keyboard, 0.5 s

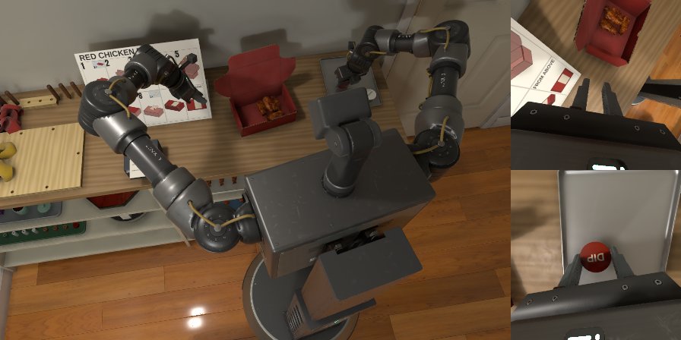R 316 1191 975, -10 95 29, 94 -1 34, 50. L -211 1045 796, 44 89 15, 48 -9 -87, 24. Base. Camera 1226, -2 90 45, 100 3 0

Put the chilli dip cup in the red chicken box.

R> a54 r70 s36 x6
